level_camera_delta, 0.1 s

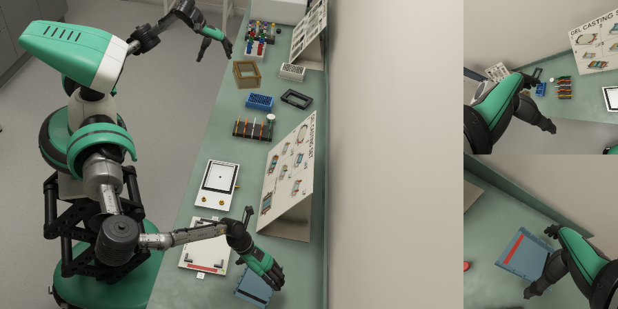R 159 1174 671, -1 100 1, 91 1 -41, 96, tips 15 -26 115, 21 120 116, 4 120 117, -13 121 113, -28 116 93. L -15 826 1357, 0 100 0, -95 0 -31, 96, tips 15 12 123, 21 -106 124, 4 -106 125, -13 -107 122, -28 -104 102. Base. Camera 2031, 4 70 71, 100 -6 0

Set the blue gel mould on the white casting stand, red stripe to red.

R502502499500500499500t501499500i500500500m500500500r500500500l499502499 L500500500 B500500500
